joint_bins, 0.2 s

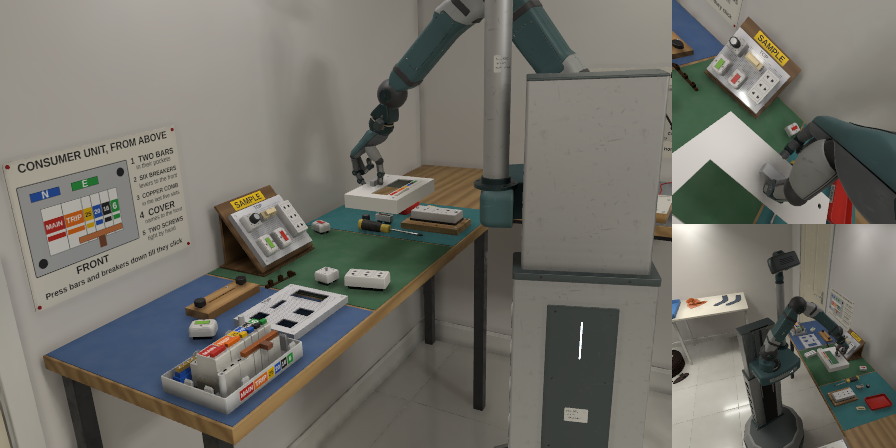R joints -72 26 110 20 0, 205 500 183, -7 -22 -97, 30 93 -23, 21, tips 15 21 124, 15 70 125, 6 44 63. Torso joints 689. Base. Camera -1348 130 586, 91 28 -31, 27 -96 -6

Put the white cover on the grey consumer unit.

128 128 128 128 128 17 128 128 128 128 128 128 128 128 128 128 91 128 128
